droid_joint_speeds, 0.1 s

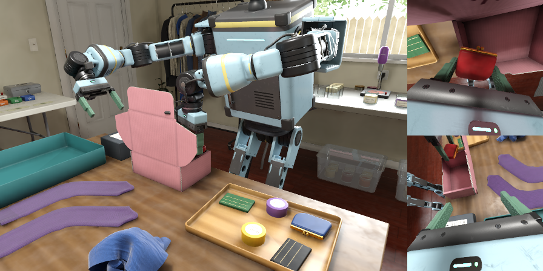R joints 93 40 -73 55 122 -85 -85, 591 -255 1015, -7 71 -70, 99 11 1, 110. L joints 105 17 -105 92 89 -74 58, 465 41 918, 0 -1 -100, -29 -96 1, 78. Torso joints 480. Base. Camera 1064 647 1277, -69 -64 -35, -68 74 -1

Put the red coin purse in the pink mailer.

[0.01, 0.01, 0.00, 0.03, 0.00, 0.00, 0.02, 0.00, -0.06, -0.60, 0.07, -0.59, 0.07, -0.03, 0.72, 0.38, -0.003, 0.000, 0.000, 0.00]
